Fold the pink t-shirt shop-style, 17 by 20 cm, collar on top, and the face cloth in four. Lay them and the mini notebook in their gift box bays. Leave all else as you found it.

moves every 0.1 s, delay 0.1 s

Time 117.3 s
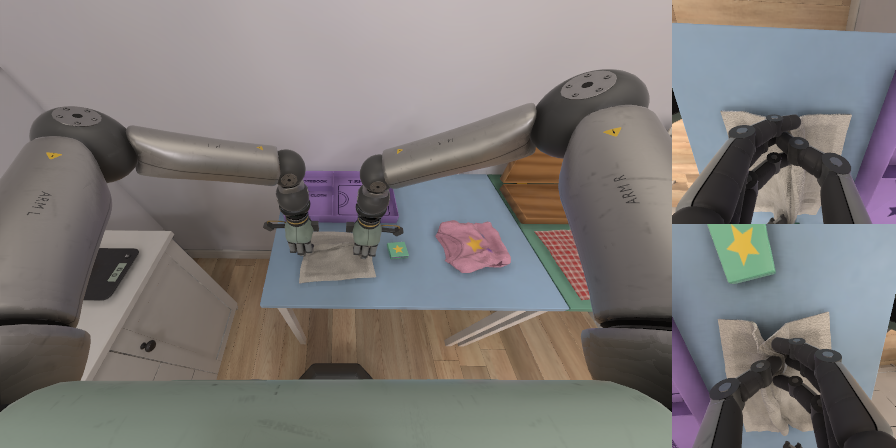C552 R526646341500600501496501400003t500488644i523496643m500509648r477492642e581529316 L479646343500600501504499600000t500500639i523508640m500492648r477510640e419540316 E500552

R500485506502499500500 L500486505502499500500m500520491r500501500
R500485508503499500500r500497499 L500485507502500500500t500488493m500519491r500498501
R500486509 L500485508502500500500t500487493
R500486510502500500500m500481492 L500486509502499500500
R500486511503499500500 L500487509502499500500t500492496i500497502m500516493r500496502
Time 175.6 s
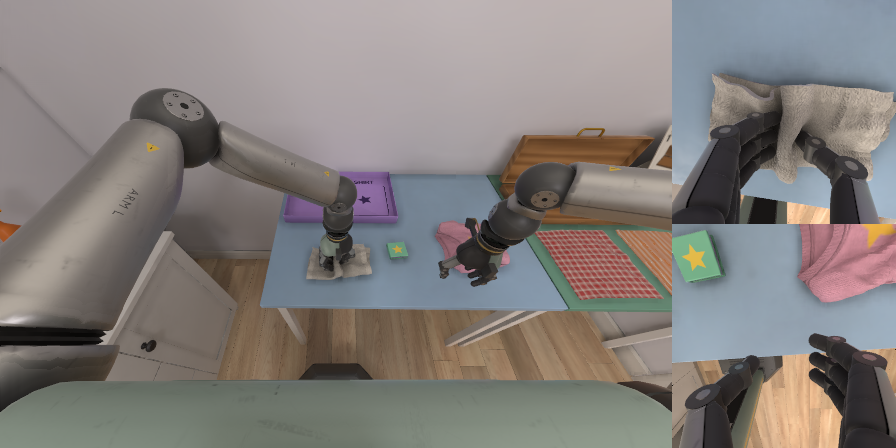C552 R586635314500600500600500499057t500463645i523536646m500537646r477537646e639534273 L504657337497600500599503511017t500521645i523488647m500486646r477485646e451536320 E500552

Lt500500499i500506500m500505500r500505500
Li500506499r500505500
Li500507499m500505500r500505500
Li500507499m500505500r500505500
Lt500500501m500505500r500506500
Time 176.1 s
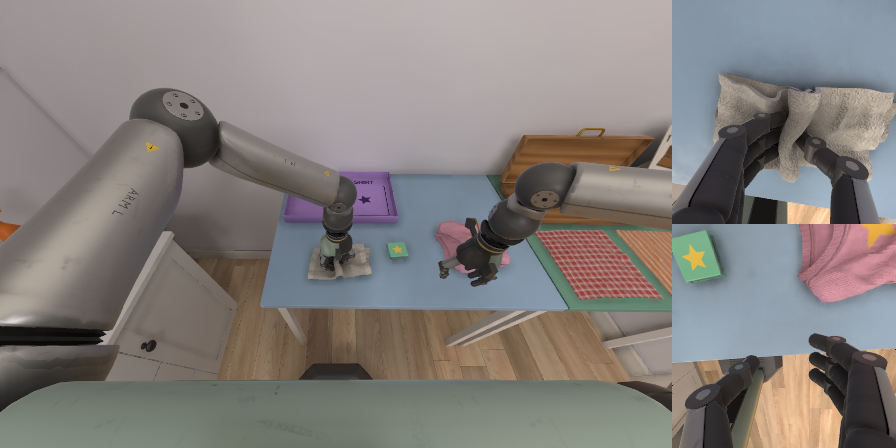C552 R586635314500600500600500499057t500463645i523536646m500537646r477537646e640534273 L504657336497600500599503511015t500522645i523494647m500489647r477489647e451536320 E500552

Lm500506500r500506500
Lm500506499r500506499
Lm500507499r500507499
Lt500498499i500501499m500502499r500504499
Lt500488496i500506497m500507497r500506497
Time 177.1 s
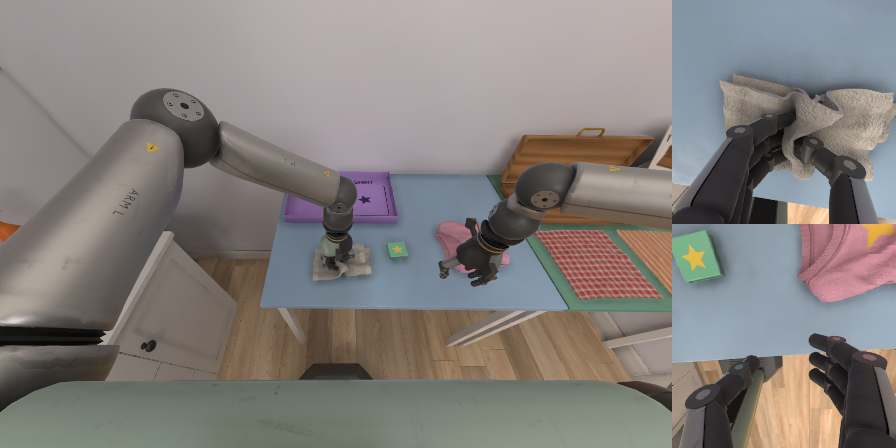C552 R586635314500600500600500499057t500463645i523536646m500537646r477537646e640534272 L504657336497600500599503511006t500518644i523501645m500494647r477502644e451536320 E500552

hold
L499500498
L499497498
L499493499500500499500
L499490499
L500487499500500498500
L500486498t500477489
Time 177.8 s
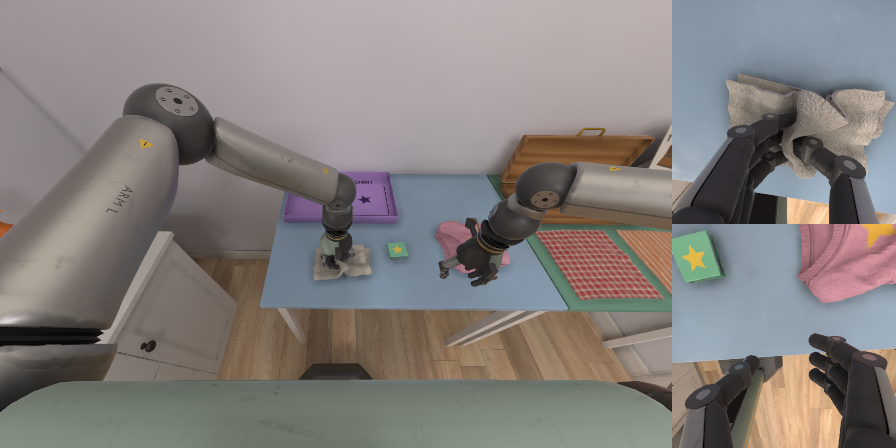C552 R586635314500600500600500499057t500463645i523536646m500537646r477537646e639534272 L504654336498600500599502511006t500518644i523502645m500494647r477503643e449534319 E500552

L500486499500501499500
L501486499500501499500
L501487499500501498500
L501486499500501497500
L501486500500501497500r500506497
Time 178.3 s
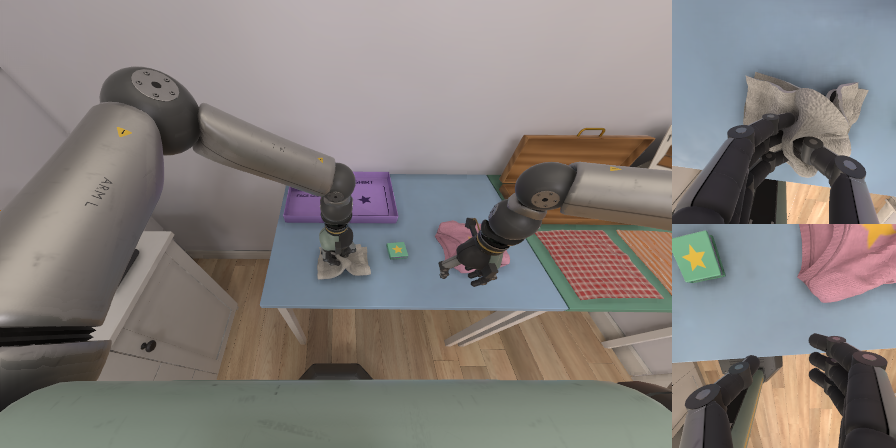C552 R586635314500600500600500499057t500463645i523536646m500537646r477537646e639534272 L504647336501600500600499510006t500518644i523503645m500494647r477503643e445529319 E500552

L502486499500501497500
L503487499500501497500
L504487500500501497500
L505487500500501497500
L504487500500501497500
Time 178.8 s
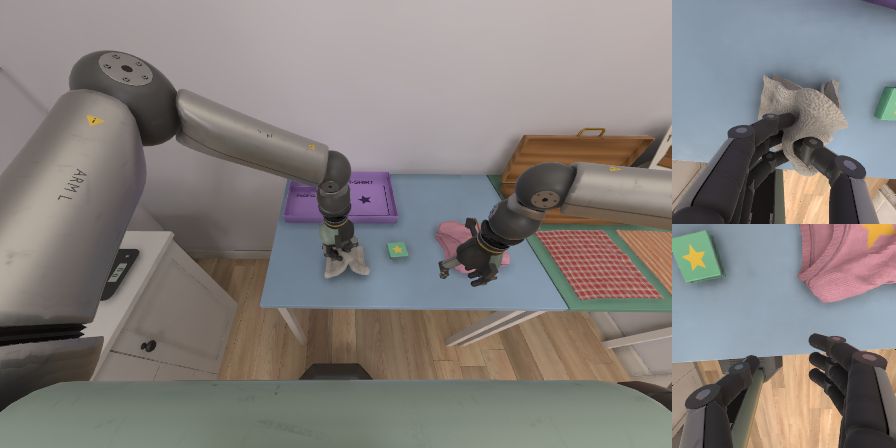C552 R586635314500600500600500499057t500463645i523536646m500537646r477537646e640534272 L507640336506600500599494508006t500518644i523503645m500494646r477503643e442525318 E500552

L504488499500501497500
L504487500500502496500
L505487500500502495500
L505488500500502494500e492494498
L505489499500502494500e492495498
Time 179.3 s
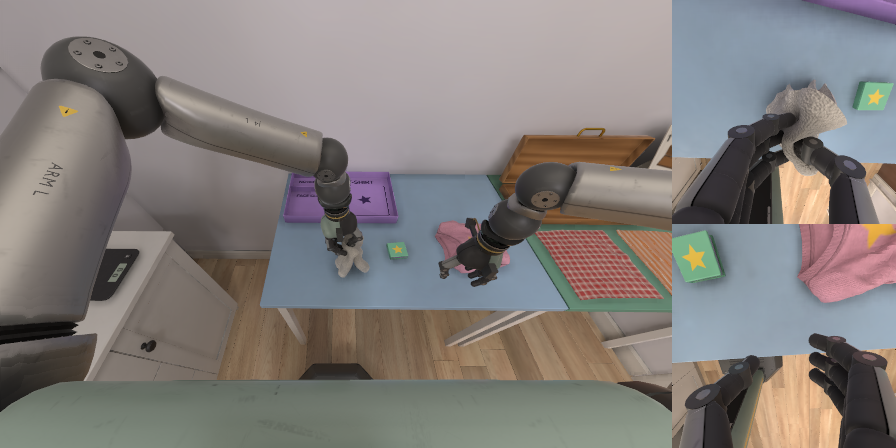C552 R586635314500600500600500499057t500463645i523536646m500537646r477537646e640534272 L510633337513599500599487505006t500518644i523503645m500494646r477504643e438522317 E500552

L504490499501501495500
L504493499501501496500
L503494500500501497500
hold
L500499499500500499500
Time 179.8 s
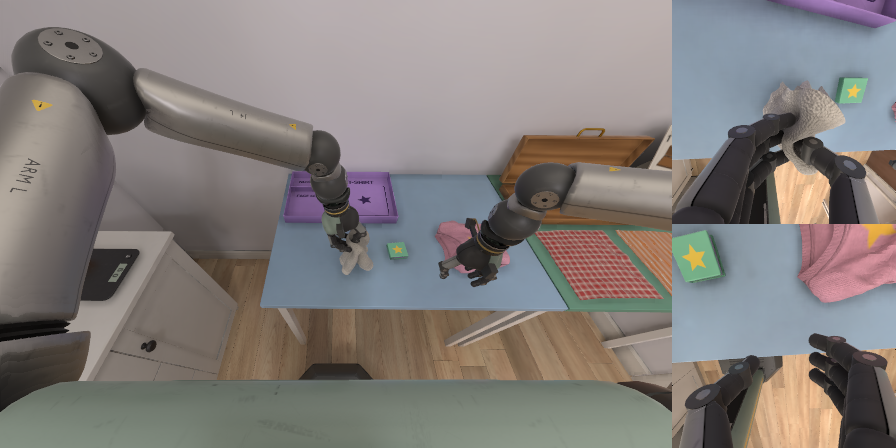C552 R586635314500600500600500499057t500463645i523536646m500537646r477537646e640534272 L513629337520598500598480503006t500518644i523503645m500494646r477504643e435521316 E500552

hold
hold
hold
L499499499
hold
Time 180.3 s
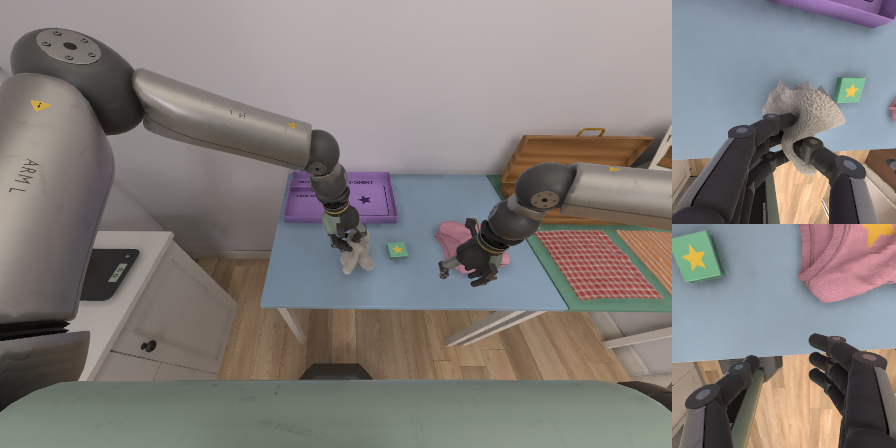C552 R586635314500600500600500499057t500463645i523536646m500537646r477537646e640534272 L513629337521598500598479503006t500518644i523503645m500494646r477504643e435522316 E500552

L498499499
hold
hold
hold
hold
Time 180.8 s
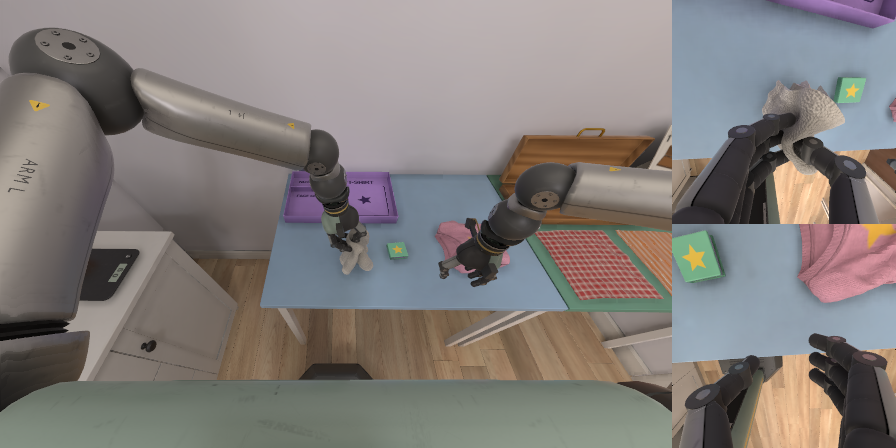C552 R586635314500600500600500499057t500463645i523536646m500537646r477537646e640534272 L512629337521598500598479503006t500518644i523503645m500494646r477504643e435521316 E500552

hold
hold
Li500493500r500490503
Lr500492502
Lr500492502
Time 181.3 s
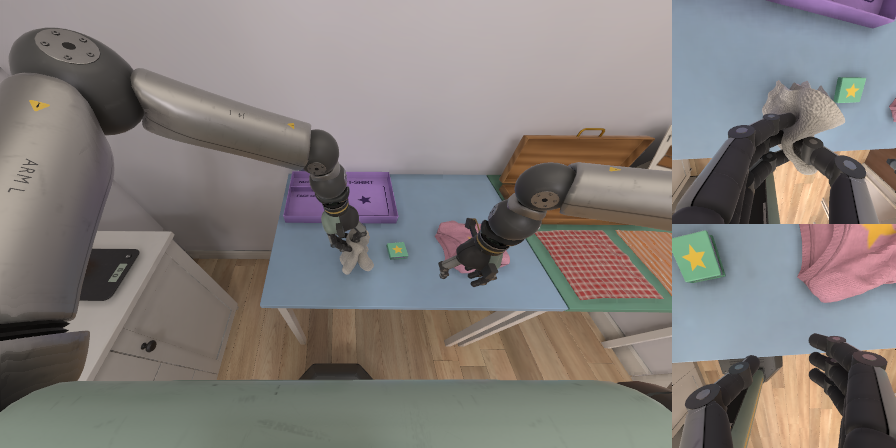C552 R586635314500600500600500499057t500463645i523536646m500537646r477537646e640534272 L512629337521598500598479503005t500517644i523500645m500494647r477501644e435521316 E500552

Li500492501r500491501
Li500491501r500491501
Li500491501r500491501
hold
hold
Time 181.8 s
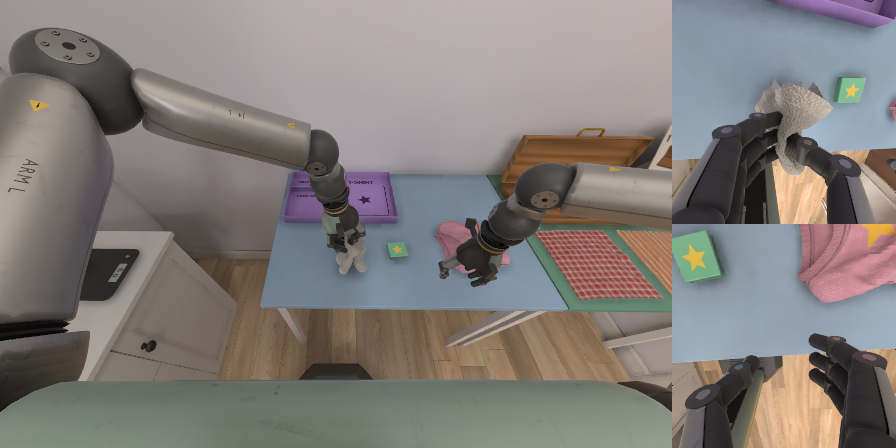C552 R586635314500600500600500499057t500463645i523536646m500537646r477537646e640534272 L512629337521598500598479503002t500510641i523487646m500490648r477488646e435521316 E500552

hold
hold
hold
hold
hold
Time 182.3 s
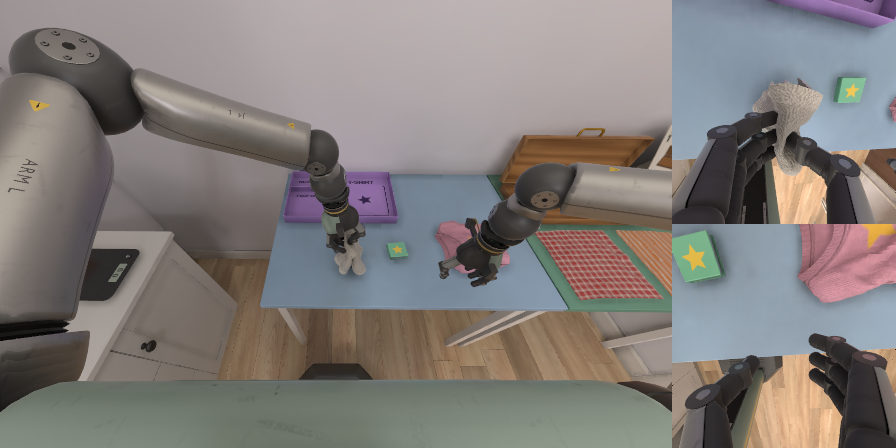C552 R586635314500600500600500499057t500463645i523536646m500537646r477537646e640534272 L512629337521598500598479503002t500509641i523485647m500490648r477486646e435521316 E500552

hold
hold
hold
hold
hold
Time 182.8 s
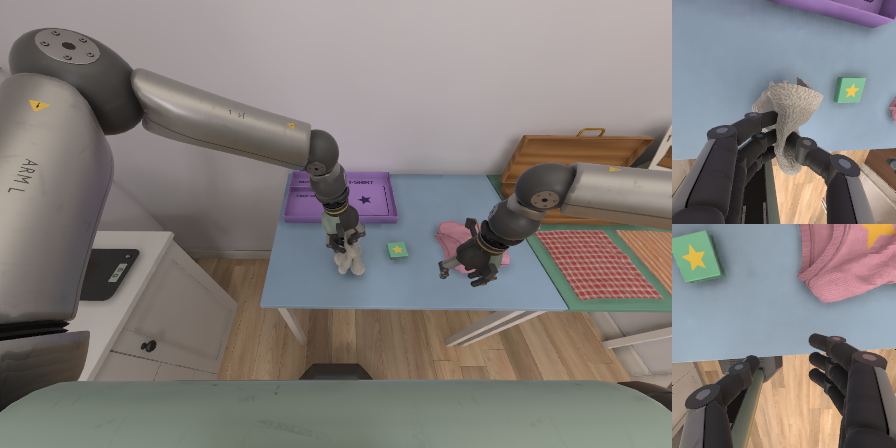C552 R586635314500600500600500499057t500463645i523536646m500537646r477537646e640534272 L512629337521598500598479503002t500509641i523485647m500490648r477486646e435521316 E500552

hold
hold
L499500499500500498500
L499502499500500496500
L498503499500500494500
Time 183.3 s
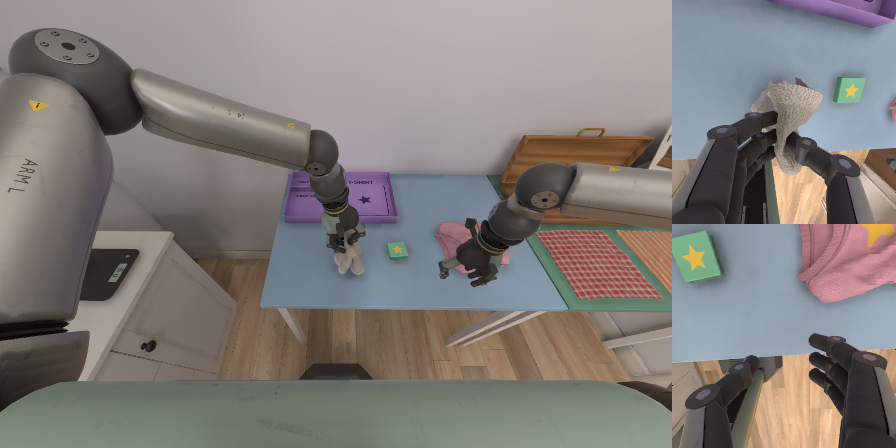C552 R586635314500600500600500499057t500463645i523536646m500537646r477537646e639534272 L512630337522597500597478503002t500509641i523485647m500490648r477486646e433522316 E500552

L497504500500501493500
L497504500501501492500
L496505499501501491500
L496505499500500491500
L496505499500500491500
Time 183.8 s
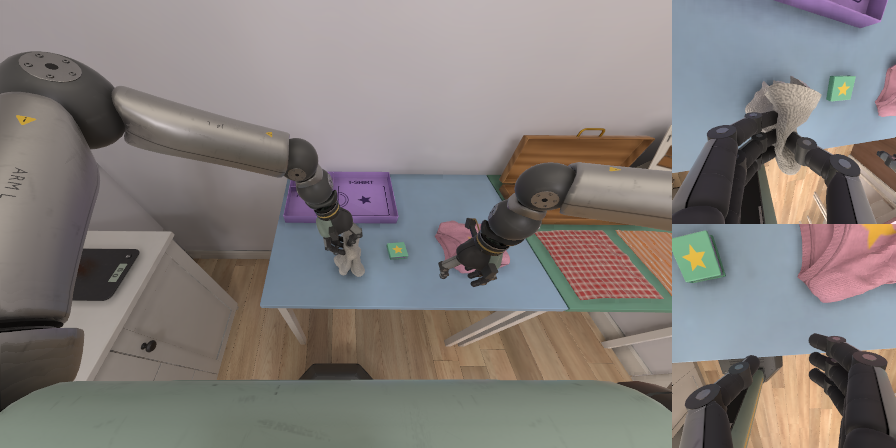C552 R586635314500600500600500499057t500463645i523536646m500537646r477537646e640534272 L512632337534594500594466502001t500509641i523485647m500490648r477486646e425527316 E500552

L495504499500501492500
L494504499500501494500
L493504499500500496500
L491503499501500497500
L489502499501500497500
